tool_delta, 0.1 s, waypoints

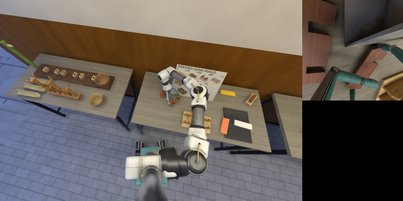R 203 1024 499, 36 87 -33, 64 -49 -59, 131, tips 0 53 154, 71 41 199, -70 40 200. Base. Camera 1018, 0 90 43, 100 0 0

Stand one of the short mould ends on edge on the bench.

R493517469553500500486t500500501i492499501m508498502 B500500500
